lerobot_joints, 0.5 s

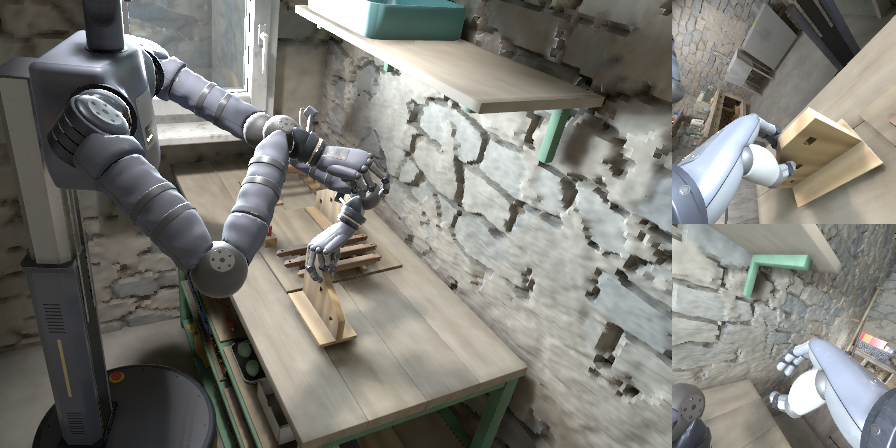R joints 54 34 -50 122 3 -97 80, 599 -162 407, 57 7 -82, 76 -44 48, 33, tips 15 23 124, 23 71 126, 6 71 125, -10 40 66, -21 39 60. L joints 67 -12 -75 25 103 -90 -132, 532 -100 138, 7 -25 -96, 93 36 -2, 13, tips 16 -33 124, 24 -61 126, 7 -61 125, -10 -43 56, -22 -42 51. Torso joints 820. Base. Camera 368 -1132 907, 14 85 -51, 99 -10 12
{"right_j1.pos": 54.3, "right_j2.pos": 34.2, "right_j3.pos": -49.9, "right_j4.pos": 122.3, "right_j5.pos": 3.0, "right_j6.pos": -96.9, "right_j7.pos": 80.3, "right_grip.pos": 35, "right_thumb_x.pos": 15.2, "right_thumb_y.pos": 22.7, "right_thumb_z.pos": 124.3, "right_index_x.pos": 23.3, "right_index_y.pos": 71.0, "right_index_z.pos": 125.7, "right_middle_x.pos": 6.0, "right_middle_y.pos": 71.1, "right_middle_z.pos": 125.4, "right_ring_x.pos": -9.7, "right_ring_y.pos": 40.4, "right_ring_z.pos": 65.9, "right_little_x.pos": -20.8, "right_little_y.pos": 39.0, "right_little_z.pos": 60.0, "left_j1.pos": 67.3, "left_j2.pos": -11.7, "left_j3.pos": -75.0, "left_j4.pos": 24.7, "left_j5.pos": 102.6, "left_j6.pos": -89.5, "left_j7.pos": -132.1, "left_grip.pos": 14, "left_thumb_x.pos": 15.7, "left_thumb_y.pos": -32.7, "left_thumb_z.pos": 124.0, "left_index_x.pos": 24.3, "left_index_y.pos": -60.7, "left_index_z.pos": 125.7, "left_middle_x.pos": 6.7, "left_middle_y.pos": -61.3, "left_middle_z.pos": 124.7, "left_ring_x.pos": -10.0, "left_ring_y.pos": -42.6, "left_ring_z.pos": 56.0, "left_little_x.pos": -21.8, "left_little_y.pos": -41.6, "left_little_z.pos": 51.3, "t1.pos": 820.0, "forward.pos": 0.0, "left.pos": 0.0, "turn_left.pos": 0.0}

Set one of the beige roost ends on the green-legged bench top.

{"right_j1.pos": 54.2, "right_j2.pos": 34.2, "right_j3.pos": -49.9, "right_j4.pos": 122.4, "right_j5.pos": 2.9, "right_j6.pos": -96.9, "right_j7.pos": 80.3, "right_grip.pos": 35, "right_thumb_x.pos": 14.7, "right_thumb_y.pos": 22.7, "right_thumb_z.pos": 124.6, "right_index_x.pos": 23.3, "right_index_y.pos": 71.2, "right_index_z.pos": 125.7, "right_middle_x.pos": 6.0, "right_middle_y.pos": 71.2, "right_middle_z.pos": 125.4, "right_ring_x.pos": -9.7, "right_ring_y.pos": 40.5, "right_ring_z.pos": 65.7, "right_little_x.pos": -20.6, "right_little_y.pos": 39.0, "right_little_z.pos": 60.1, "left_j1.pos": 67.2, "left_j2.pos": -12.6, "left_j3.pos": -76.2, "left_j4.pos": 22.4, "left_j5.pos": 103.2, "left_j6.pos": -89.0, "left_j7.pos": -134.3, "left_grip.pos": 0, "left_thumb_x.pos": 17.2, "left_thumb_y.pos": -46.7, "left_thumb_z.pos": 119.3, "left_index_x.pos": 22.9, "left_index_y.pos": -52.4, "left_index_z.pos": 123.1, "left_middle_x.pos": 6.2, "left_middle_y.pos": -55.4, "left_middle_z.pos": 123.1, "left_ring_x.pos": -10.5, "left_ring_y.pos": -42.1, "left_ring_z.pos": 56.4, "left_little_x.pos": -21.1, "left_little_y.pos": -40.7, "left_little_z.pos": 52.2, "t1.pos": 820.3, "forward.pos": 0.0, "left.pos": 0.0, "turn_left.pos": 0.0}
